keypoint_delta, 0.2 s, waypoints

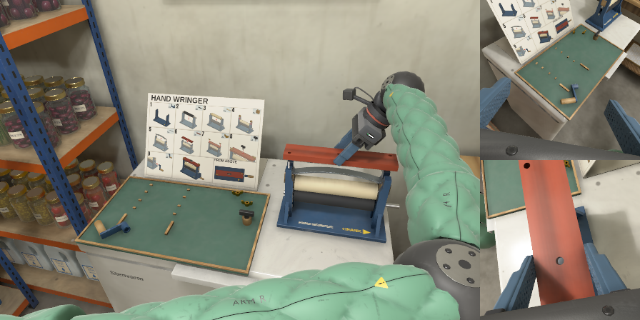R 228 498 711, -54 84 11, 26 4 96, 55. L -633 353 707, 76 59 26, 29 4 -96, 110. Base. Camera 735, -3 58 82, 100 6 0

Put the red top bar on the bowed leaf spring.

R500505501504500507497501488 L500500500
